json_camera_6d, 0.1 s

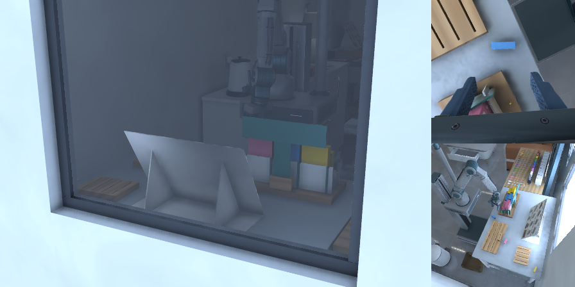R 146 -43 2102, -13 89 45, 76 -20 61, 72. Base. Camera 1507, -1 -96 -29
{"arm": {"position": [0.146, -0.043, 2.102], "rotation": [-0.632, -0.421, 0.650, 0.764, -0.197, 0.615], "gripper": 0.072}, "base": [0.000, 0.000, 0.000]}

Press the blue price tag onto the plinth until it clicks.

{"arm": {"position": [0.125, -0.004, 2.145], "rotation": [-0.586, -0.464, 0.664, 0.797, -0.184, 0.575], "gripper": 0.072}, "base": [0.000, 0.000, 0.000]}
